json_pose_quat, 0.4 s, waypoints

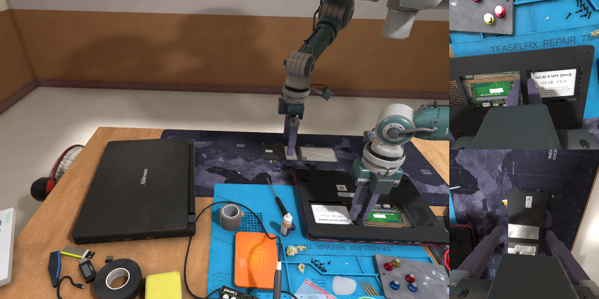R 96 -191 45, -1 1 -100, -68 -73 0, 80. L 184 83 37, 0 0 -100, 73 -68 0, 12. Camera 702 230 524, -53 -62 -58, -77 64 2
{"right": {"position": [0.096, -0.191, 0.045], "rotation": [0.004, -0.931, 0.365, 0.008], "gripper": 0.080}, "left": {"position": [0.184, 0.083, 0.037], "rotation": [0.001, -0.916, -0.401, 0.000], "gripper": 0.012}}

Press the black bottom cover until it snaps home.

{"left": {"position": [0.184, 0.084, 0.039], "gripper": 0.000}}
